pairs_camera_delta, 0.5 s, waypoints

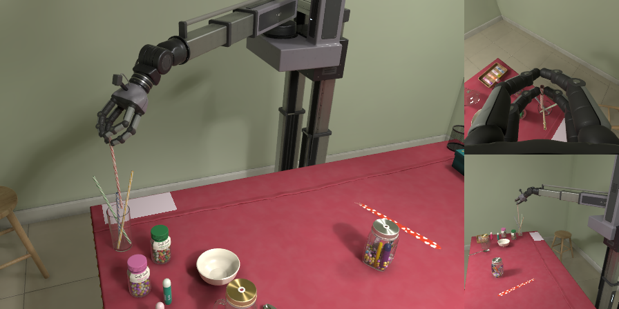R -314 -46 1074, -44 85 -28, -86 -31 40, 0, tips 18 -8 146, 18 5 146, -18 10 148, -18 -9 147. Camera 1648, 3 -86 -50

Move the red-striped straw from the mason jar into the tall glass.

position x=+1 y=+5 z=-4 rotation rx=+0.8 ry=-0.1 rz=+0.2 thumb thumb_x=+0 thumb_y=+2 thumb_z=-1 index index_x=+0 index_y=-4 index_z=-2 middle middle_x=+0 middle_y=-8 middle_z=-3 ring ring_x=+0 ring_y=+8 ring_z=-3
